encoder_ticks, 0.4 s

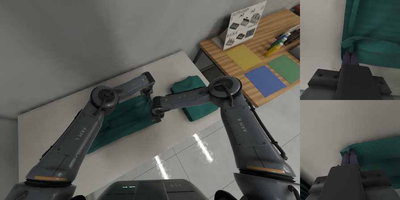R joints 81 11 -125 97 -54 -13 -26, 364 -51 16, 0 0 -100, -36 93 0, 6. L joints 76 -8 -124 42 -57 10 -11, 563 20 16, 4 2 -100, -35 94 1, 6. Torso joints 499. Base. Camera 216 -1 806, 36 -1 -93, -3 -100 0
2965,2168,625,3154,1430,1895,1753,6,2909,1959,639,2525,1395,2158,1917,6,499,0,0,2048

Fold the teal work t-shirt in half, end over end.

2987,2176,641,3187,1407,1900,1776,0,2941,2000,666,2610,1386,2128,1939,0,499,0,0,2048
